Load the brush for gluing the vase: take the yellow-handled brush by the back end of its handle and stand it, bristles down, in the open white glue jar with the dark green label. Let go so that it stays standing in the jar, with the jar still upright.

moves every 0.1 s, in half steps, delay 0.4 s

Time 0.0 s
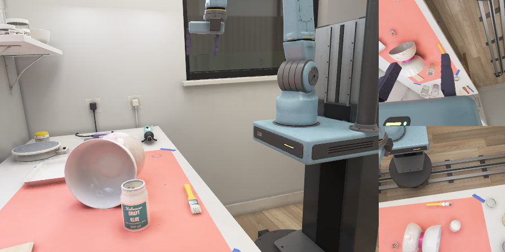C512 R519489462493599509599507493072e593407488

hold
R496506498498506500500
R493514493494518499500
R489522489490526499500
R485526486488532499500
R485528486486536498500
R483530486486536498496
R483532486488536497500
R483532486488536497494
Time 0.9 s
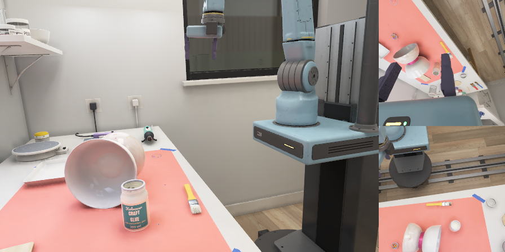C512 R516494459495600502596505471072e589408486

R483532486486536496500
R483532486487534494497
R482534486489534495500
R483534486489534493500
R483534486489536493500
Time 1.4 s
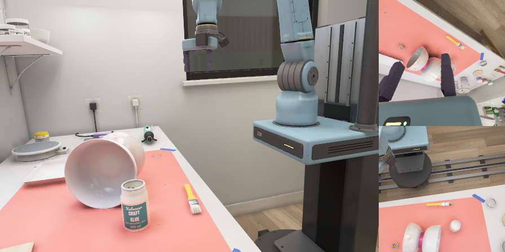C512 R512503456497600491580497440064e581409481

R482532486489536493495
R483534486489534491500
R483534486489534489500
R482534486489534489500
R483534488489534489495
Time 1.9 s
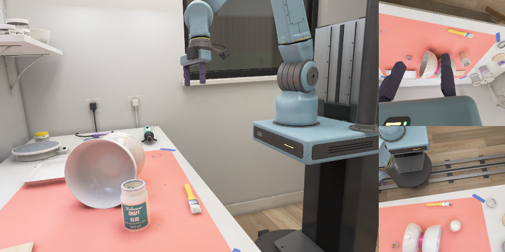C512 R507511452499598482558485420057e572412476

R483534488489534489500
R482534486489534489497
R482534486489534487500
R483536486490534485500
R483536486490534485500
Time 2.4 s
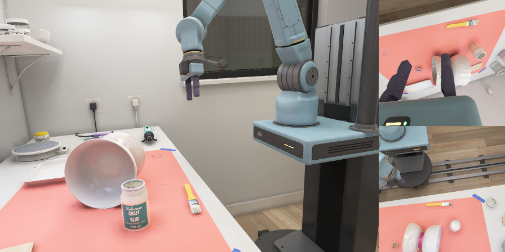C512 R502522448502595470523470407051e561416472

R483534486492534485495
R483534486492532483500
R483532488490532483500
R483532488490532483500
R485532486490532483495e466528484
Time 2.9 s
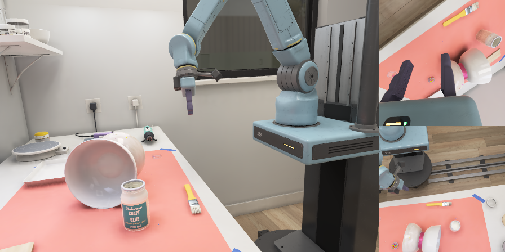C512 R498531444504592461491462408044e550422469

R485532486492532481500
R485532486492530481497
R485532486490530479500
R485532486490530479500
R487530486492530479500
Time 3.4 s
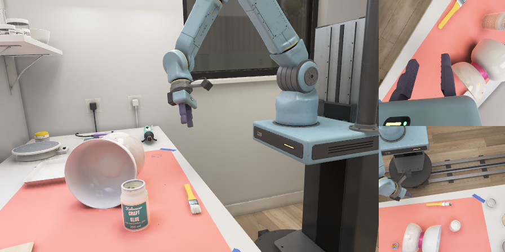C512 R493541440507587451454459421037e540430465

R487528488492528479500
R487528488493528477500
R487526486493528475500
R489526487493528475500
R489526487493528477500
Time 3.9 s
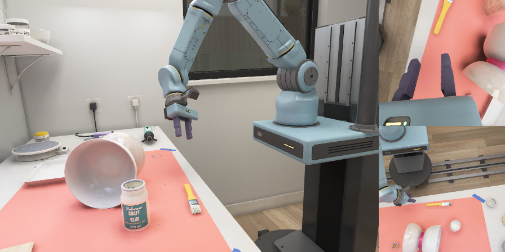C512 R489549437509581442427465441036e531438463

R489524487493528475500
R489522487493526475500
R491522487493526473500
R491522487491526473500
R492526483492520479500
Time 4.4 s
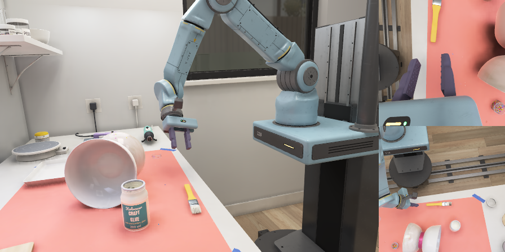C512 R486556433511574434408483466036e524447461

R490532479497512488500
R492526481499506494500
R497512492
R498502500500500500500
hold
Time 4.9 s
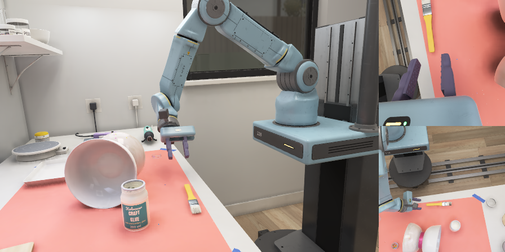C512 R484563429512568428401499483036e518456460

R500500500
R507506495
R516516488
R525532479
R529546473
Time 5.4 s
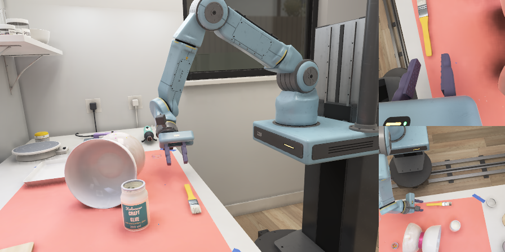C512 R483564428512568428401500484036e517458459

R529550475
R522544480
R514534487
R509524493
R504512496
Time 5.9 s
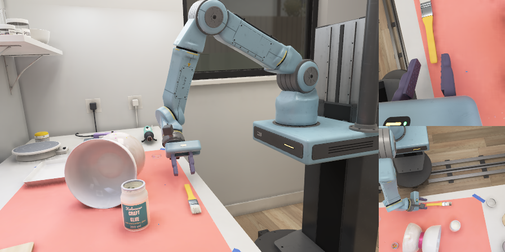C512 R490575421512568428401500484036e516463455

hold
hold
R500500500500500500464
hold
hold
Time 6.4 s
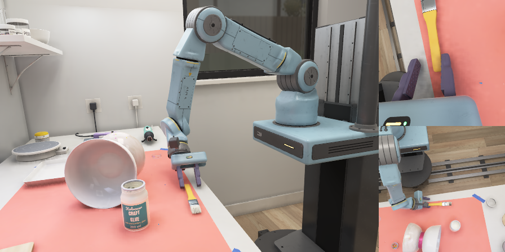C512 R492579420512568428401500484036e514467453

hold
hold
hold
hold
hold
R500496500500500502500
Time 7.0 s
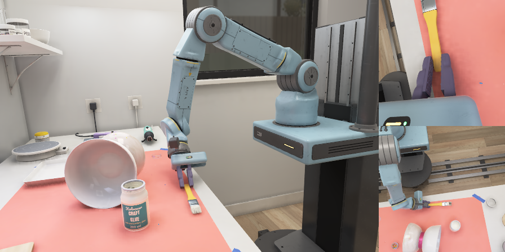C512 R492579420512568428401500484014e514467453

R498484500499500508500
R496470500500498516500
R494456499499496526500
R490448497498496532500
R488446497502494536500
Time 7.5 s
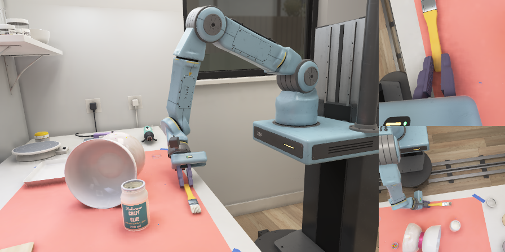C512 R492577420509568427401495484013e515466453

R487446494504494537500e542450489
R483444494506494537500
R483446494508494537500
R481446494510494537500
R483448492512494536500
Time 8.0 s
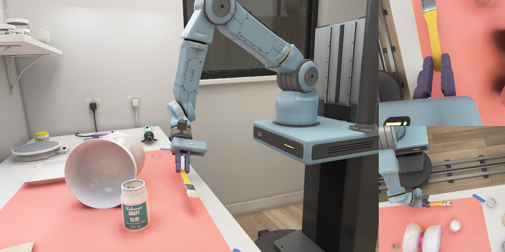C512 R488563419490569429409465478013e523452453

R481448488514494536500
R481448488516494534500
R482450486518494532500
R482450484520494533500
R482452482521494531500
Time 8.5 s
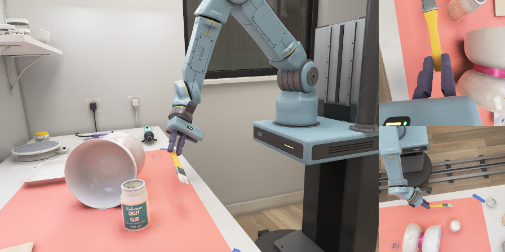C512 R483548416470570435428439467013e536441449

R482454480523494529500
R483454476525494529500
R485456472527494527500
R485460472529494524500
R483462470530494522500
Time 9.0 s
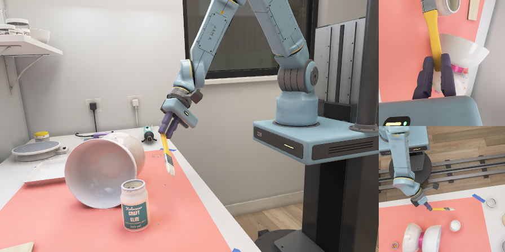C512 R478534412453571447450430450013e550433444

R484466468532494522500
R486470464532494520500
R486474460534492516500
R484476460535492514500
R484476460535492514500e476500513
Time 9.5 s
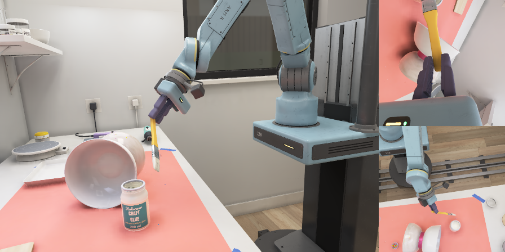C512 R474525404441572463467437430013e562431437

R487480456537492512500
R489488454537492508500
R487492456538492506500
R487496454538492504500
R489502454536492502500
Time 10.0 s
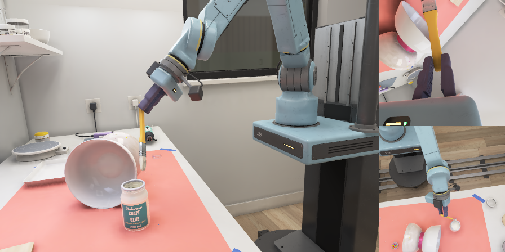C512 R470518391433572484482463409013e559431439

R490510461532494500500
R494510469526496499500
R496506481514496500500
hold
hold
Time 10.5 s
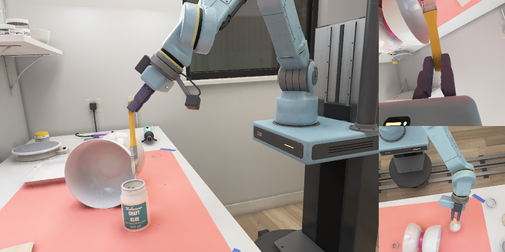C512 R467518381432573503488493401013e551441432

hold
R498512500
R496524500
R496542500
R500554500
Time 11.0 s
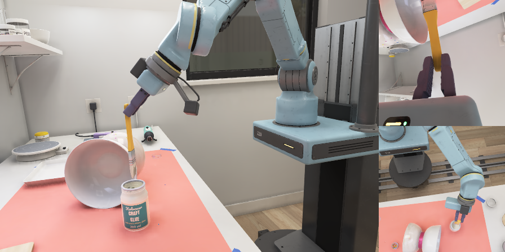C512 R467519378432573506490499401013e550444430

R504566498502500504500e508530465
R506568499501500510500
R512566499500500516500
R514558500502500520500
R516544498502500518500
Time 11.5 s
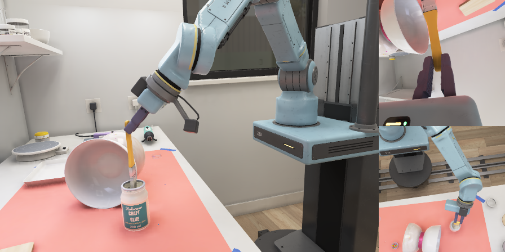C512 R467533378430572506490499401013e549449425

R512532499503502512500
R506518501501502506500
hold
hold
hold
